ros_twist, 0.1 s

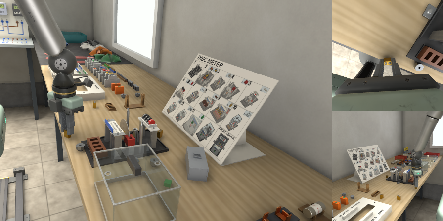R 322 -84 28, 0 0 -100, 49 -87 0, 20. Base. Camera 229 -834 414, 49 79 -38, 87 -49 10

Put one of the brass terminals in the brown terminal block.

twist: {linear: {x: 0.000, y: 0.000, z: 0.000}, angular: {x: 0.00, y: 0.00, z: 0.00}}
gripper: {position: 0.011}
cmd_vel: {linear: {x: 0.000, y: 0.000}, angular: {z: 0.00}}
